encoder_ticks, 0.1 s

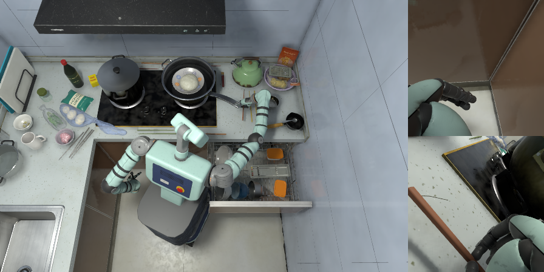R joints 89 38 -32 45 136 -118 -46, 673 -154 829, 9 8 -99, -30 95 5, 0, tips 15 31 90, 16 47 91, 6 37 56. L joints -44 25 -21 92 99 44 42, 34 389 436, 79 8 -61, 48 -70 53, 81, tips 13 10 103, 18 -89 104, 3 -89 105. Torso joints 102. Base. Camera -290 -319 2390, 38 18 -91, 43 -90 0
3061,2475,1679,2563,3591,707,1525,0,15,31,90,16,47,91,6,37,56,1552,2327,1804,3098,3172,2549,2527,81,13,10,103,18,-89,104,3,-89,105,102,0,0,2048

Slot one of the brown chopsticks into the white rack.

3067,2480,1679,2564,3599,698,1533,0,16,33,89,16,44,90,6,37,56,1552,2327,1804,3098,3171,2549,2528,81,13,10,103,18,-89,104,3,-89,105,102,0,0,2048
